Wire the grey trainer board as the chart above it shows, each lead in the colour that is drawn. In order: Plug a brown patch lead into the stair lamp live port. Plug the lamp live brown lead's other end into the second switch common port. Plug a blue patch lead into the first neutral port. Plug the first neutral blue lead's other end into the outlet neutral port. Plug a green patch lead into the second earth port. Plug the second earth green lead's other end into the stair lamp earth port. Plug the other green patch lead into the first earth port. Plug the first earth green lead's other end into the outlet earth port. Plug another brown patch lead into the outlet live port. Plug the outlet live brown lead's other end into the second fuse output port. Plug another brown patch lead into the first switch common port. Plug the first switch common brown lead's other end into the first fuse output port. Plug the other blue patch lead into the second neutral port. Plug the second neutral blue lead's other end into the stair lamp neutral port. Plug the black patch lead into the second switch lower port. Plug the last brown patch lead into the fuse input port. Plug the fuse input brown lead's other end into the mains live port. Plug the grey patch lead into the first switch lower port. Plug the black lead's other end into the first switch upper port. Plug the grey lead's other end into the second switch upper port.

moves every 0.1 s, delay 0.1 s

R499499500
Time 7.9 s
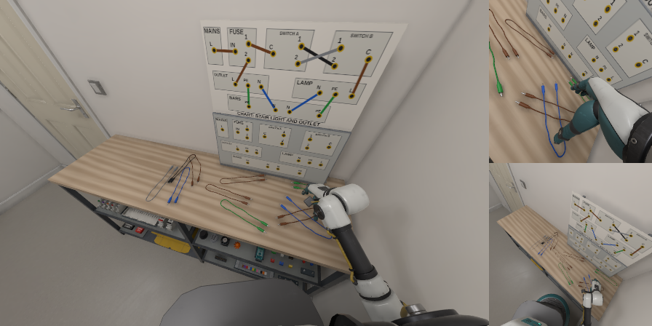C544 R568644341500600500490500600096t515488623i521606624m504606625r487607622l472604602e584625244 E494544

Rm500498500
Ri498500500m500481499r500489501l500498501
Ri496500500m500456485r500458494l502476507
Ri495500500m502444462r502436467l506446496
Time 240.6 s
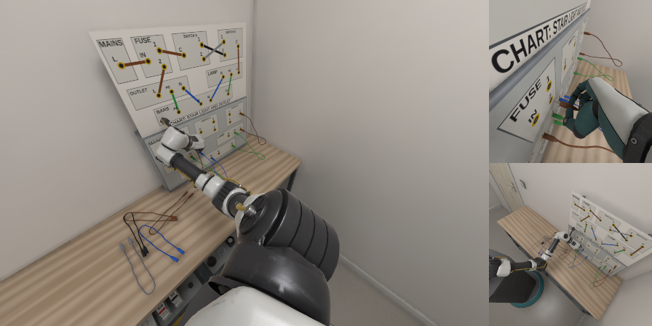C542 R436625415466588533570500572000t518535606i520556608m506545563r490544555l478542551e491610328 E433543

hold
hold
hold
hold
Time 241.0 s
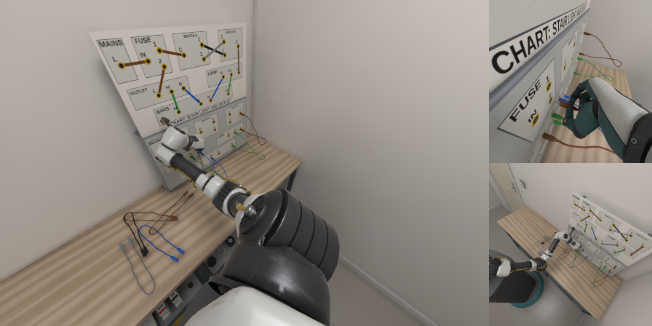C542 R436625415466588533570500572000t518535606i520556608m506545563r490544555l478542551e491610328 E433543

hold
R500499500499501499500
R499500501
R498500501
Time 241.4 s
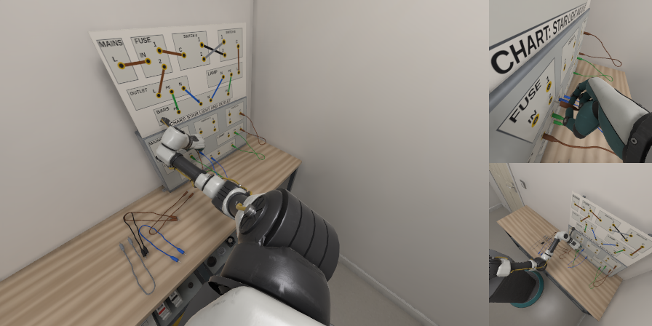C542 R436625416467588533570500571000t518535606i520556608m506545563r490544555l478542551e490609328 E433543

R497499501
R497498502
R496497502
R497497502
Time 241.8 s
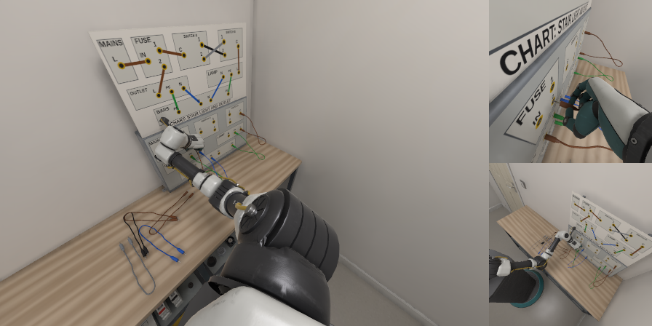C542 R435626417467589533571500571000t518535606i520556608m506545563r490544555l478542551e488608328 E433543

R497495501
R497495502t502510495i501490495r500499500
R497497502t501508496i500492496
Rt502510495i501490495
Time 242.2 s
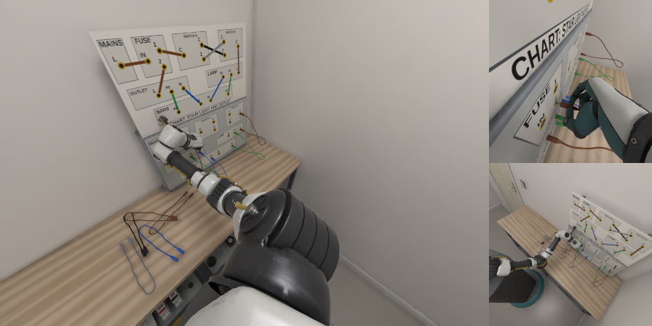C542 R434625418467589533570500571000t518535606i520556608m506545563r490543555l478542551e486607328 E433543

Rt503512493i502489493
R500498499t503514492i503487492
Rt503515491i502486491
hold
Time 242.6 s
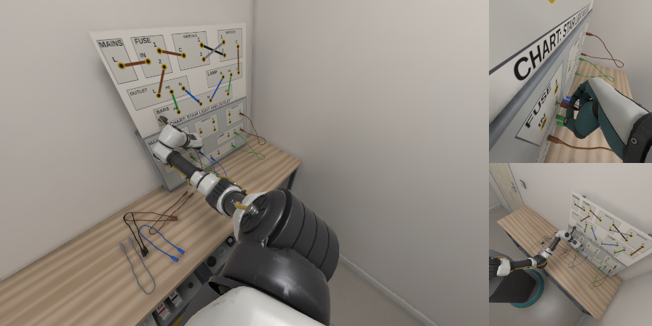C542 R434625418467588533570500571000t517535606i519556608m506545563r490543555l478542551e486607329 E433543

hold
hold
hold
Rt503516491i501485490
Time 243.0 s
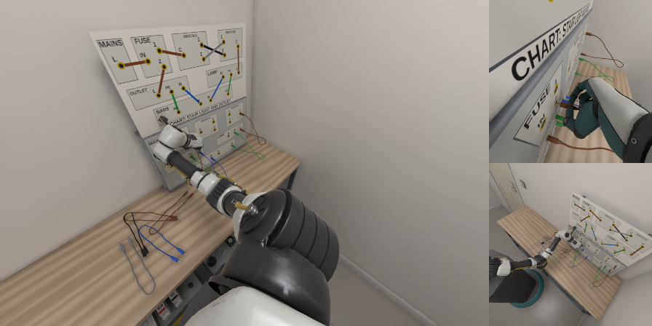C542 R434625418467588533570500571000t518535606i520556608m506545563r490543555l478542551e486607328 E433543

Rt503517490i502484489
Rt503519489i502483488
hold
Ri504484489
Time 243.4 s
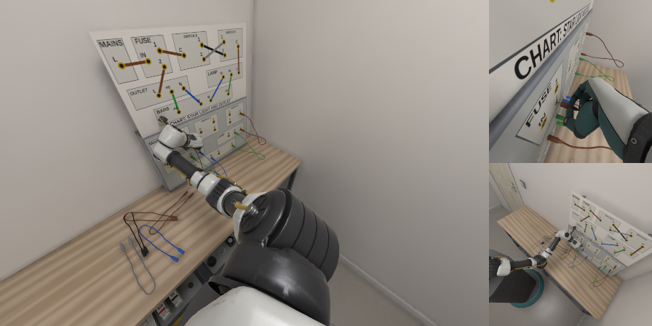C542 R434625418467588533570500571000t518536606i519556608m506545563r490543555l478542551e486607328 E433543

hold
hold
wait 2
R499497500t505522485i505480485
R497497501t504523484i505479484
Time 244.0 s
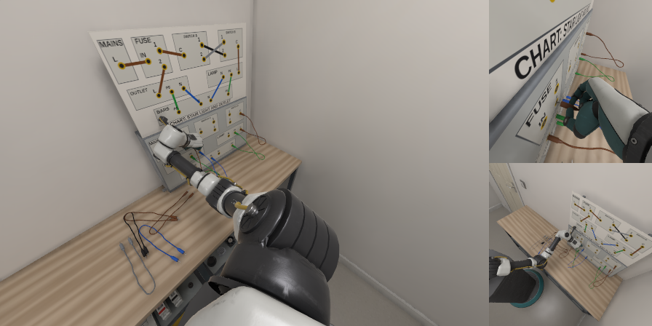C542 R434625418467588533570500571000t518536606i519556608m506545563r490543555l478542551e486607329 E433543

R496496502t504524484i505478484
R495497503501500501500t504524484
R494497503
R494498502
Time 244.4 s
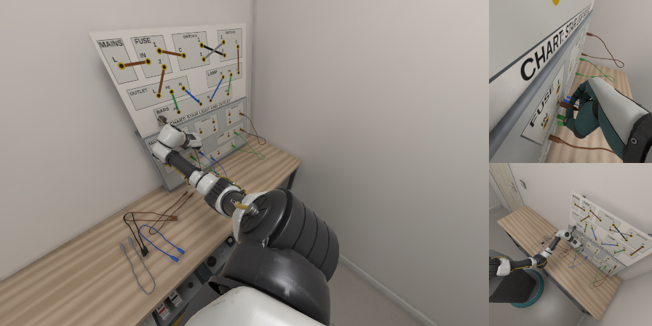C542 R433625418467588533570500571000t518536606i519556608m506545563r490543555l478542551e484606329 E433543

R494497503
R493497503
R493497504
R492497504
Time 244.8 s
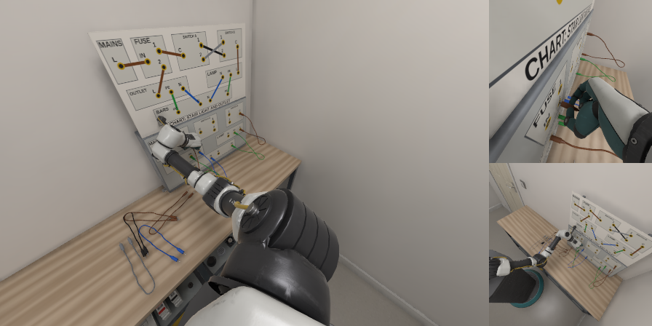C542 R432625419467588533570500571000t517536606i518556608m506545563r490543555l478542551e483606329 E433543

R491497505
R491497505
R491497505
hold
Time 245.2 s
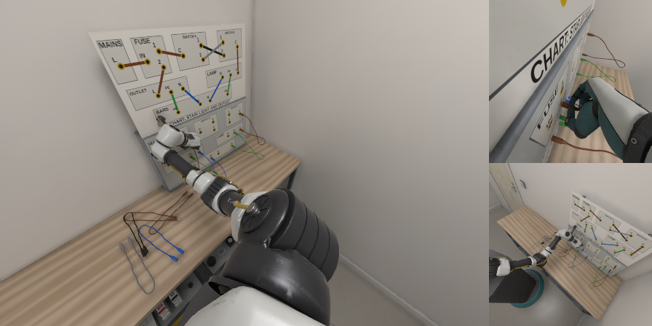C542 R430625420467588533571500571000t515537606i518556609m506545563r490543555l478542551e481605329 E433543

hold
hold
hold
R496498501t504516491i504484489
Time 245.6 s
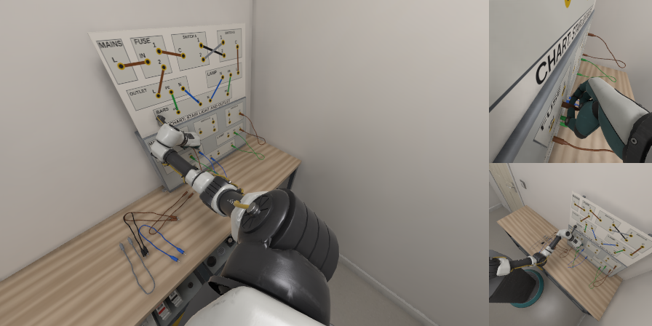C542 R430625420467588533571500571000t515537605i518556609m506545563r490543555l478542551e481605329 E433543

R498497499500500500500t501504498i501496498
R499497499t500498500i500501500
R499496498t500496500i500504500
R503489494500499499500t500493500i499508499m500500501r500500501l500499501
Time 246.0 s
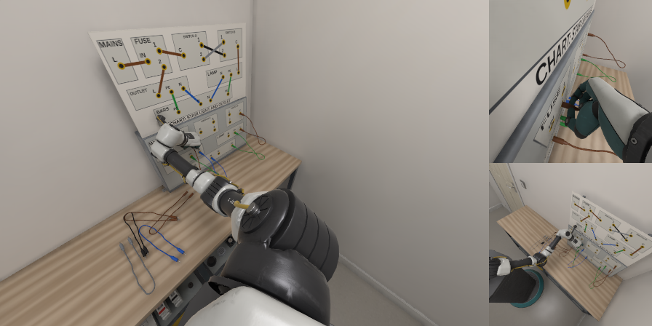C542 R431625420467588533571500571000t515537605i518557609m506545563r490543555l478542551e482605329 E433543

R508480487501497497500t501491501i499509499m500499505r500498504l500498503
R507477479502491491500t502495501m500498507r500497505l501497504
R502482474504484485500i500502500m500498508r500498506l501499504
R494491473504479480500m500500506
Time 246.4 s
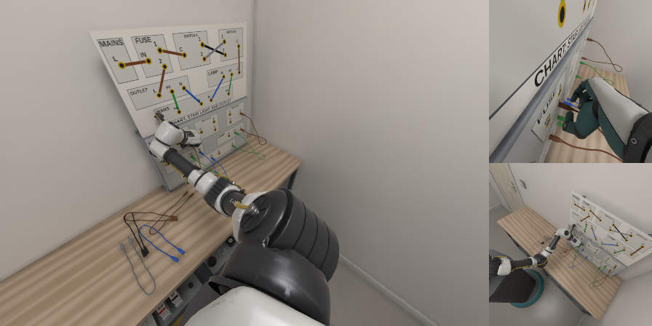C542 R433620416469589533567496574012t516528606i517566608m506544567r490541559l478540553e485607328 E433543

R489498475505478477500m500500504l500500502
R487506477505478477500i500499500m500500503r500500502l500500502
R487514478504478477500r500500502
R489524478503477477500m500500501r500500502l500500502
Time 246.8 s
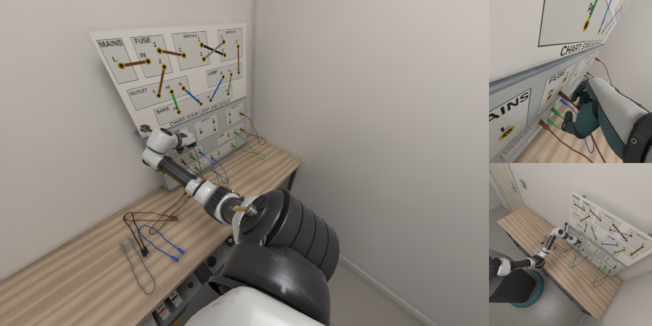C542 R430619407486594532541476588012t517528606i518566608m506543573r490540563l478540556e484612322 E433543

R491531479503477477500r500500502
R493538479502477478500r500500502
R493542479502477478500l501500501
R494544480501477478500
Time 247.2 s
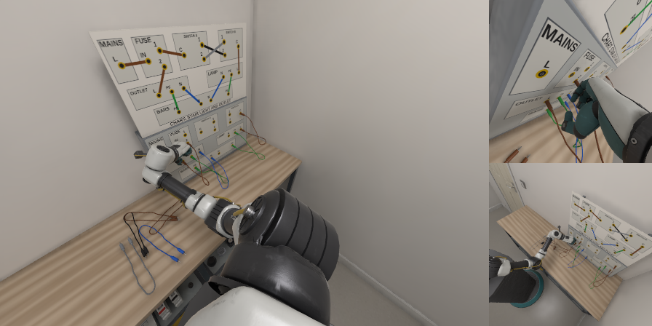C542 R427630399505594534504466594011t517528606i518566608m506543574r490540565l478540558e486618314 E433543

R494545479501477478500
R495543481502476479500l500499501
R494542482502476479500
R493540485502476479500
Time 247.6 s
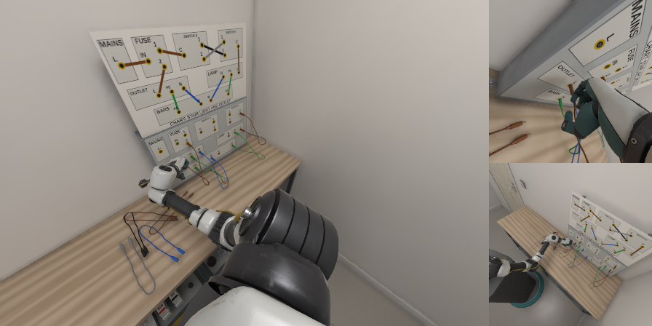C542 R425647393521589540466469589011t517528606i518566608m506543574r490540566l479539559e489623307 E433543

R492538488502476479500
R490536490502476479500
R489534492502476480500
R489532494502478481500
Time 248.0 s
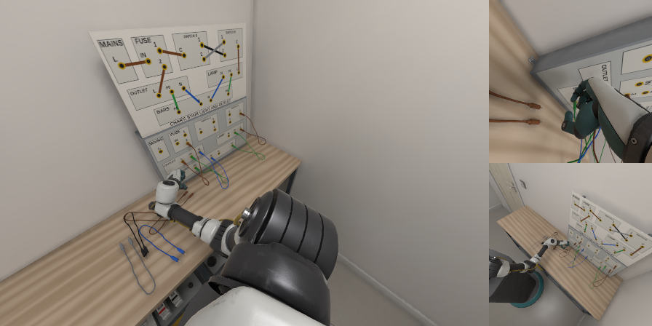C542 R423662388531581550433481572011t517528606i518566608m506543574r490540566l478539560e490626302 E433543

R490531495501480484500
R492529497500486488500
R495526498500492493500
R497516499500496497500
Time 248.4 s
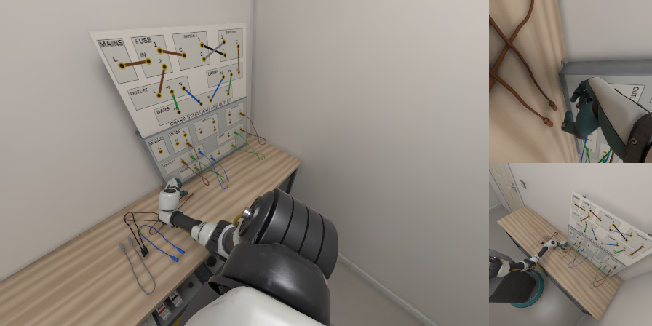C542 R419674387534573560415497552011t517528606i518566608m506543574r490540566l478539560e487625301 E433543

hold
hold
R501498499
hold
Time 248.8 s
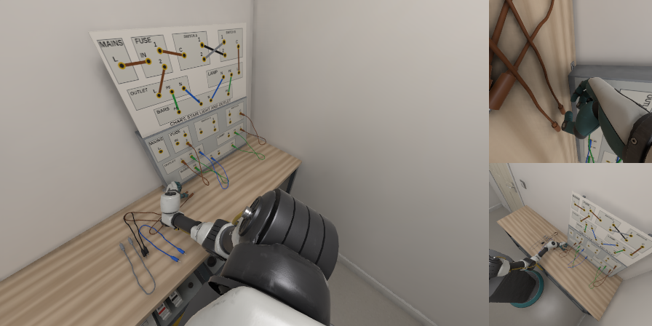C542 R418679387534572561413500549011t517528606i518566608m506543574r490540566l478539560e485624302 E433543

R501502499500501500500
R502508500
R502512499500501499500
R502511499
